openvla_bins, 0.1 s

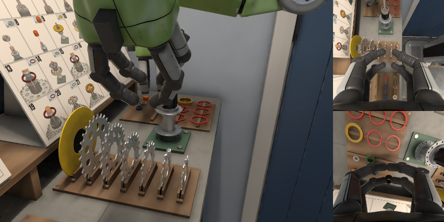R -31 -48 664, 6 91 41, 1 41 -91, 0, tips 18 -9 127, 18 4 126, -18 13 130, -18 -13 130. L -24 -31 338, 11 56 82, 97 11 -21, 12, tips 18 14 147, 18 -14 146, -18 -14 146, -18 14 146. Base. Camera 300, 2 -91 -41

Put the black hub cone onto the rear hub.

128 123 126 129 101 116 0 128 125 130 128 131 130 128 131 129 128 125 130 128 128 128 128 128 128 25 128 128 128 128 128 128 128 128 128 128 128 128 128 128 128
